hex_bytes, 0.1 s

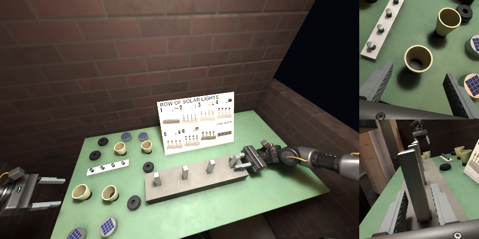R 251 558 276, -97 -1 -23, -23 0 97, 35. L -459 542 149, 59 77 25, 39 0 -92, 74. Base. Camera 662, 0 71 70, 100 0 0

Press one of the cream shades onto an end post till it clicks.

800800800800800800AEB80080080080080080053F800800800
